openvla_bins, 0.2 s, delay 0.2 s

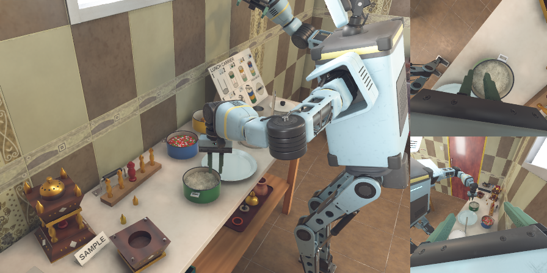R 201 -560 1496, -33 70 -64, -89 -45 -3, 110. L 36 115 1188, 0 94 35, -100 -3 7, 24. Base. Camera 846, 0 -85 -52

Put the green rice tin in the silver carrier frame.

128 128 128 128 128 128 255 130 128 130 131 132 131 55 128 128 128
